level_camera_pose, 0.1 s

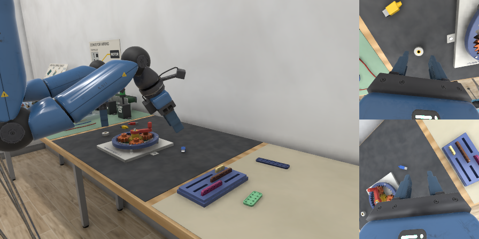R -22 221 765, 41 86 31, 38 15 -91, 42. L -335 297 1097, 0 100 0, 31 0 -95, 53. Base. Camera 360, -1 26 96, 100 4 0
R494555441541586531538515409042 L416574524500600500531500405053 B500500500

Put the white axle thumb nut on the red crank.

L416579525500600500531500405053
